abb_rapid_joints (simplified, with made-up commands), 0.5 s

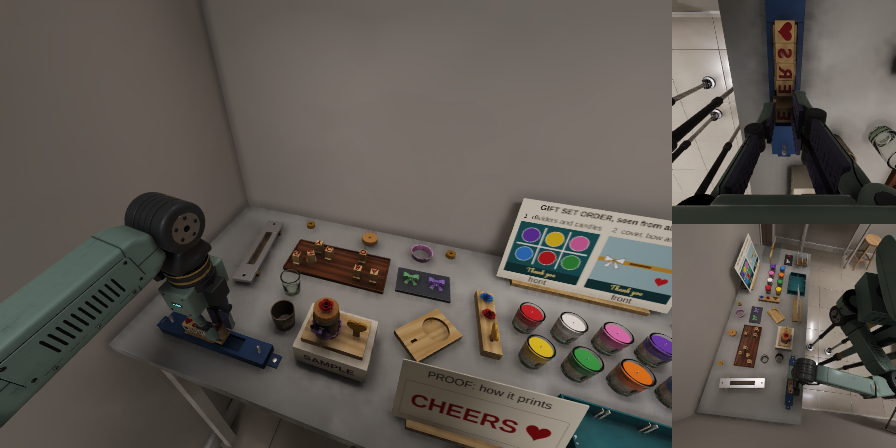R joints -120 95 77 123 78 98 -96, 435 332 69, 0 0 -100, 100 2 0, 18. Torso joints 618. Base. Camera 237 28 539, 74 26 -62, 33 -94 0
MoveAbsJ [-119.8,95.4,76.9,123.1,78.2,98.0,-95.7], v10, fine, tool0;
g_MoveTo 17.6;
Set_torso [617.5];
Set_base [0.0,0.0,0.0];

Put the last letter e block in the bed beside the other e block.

MoveAbsJ [-119.7,94.9,77.8,123.1,79.1,97.5,-95.4], v20, fine, tool0;
g_MoveTo 15.8;
Set_base [-0.2,0.0,0.0];
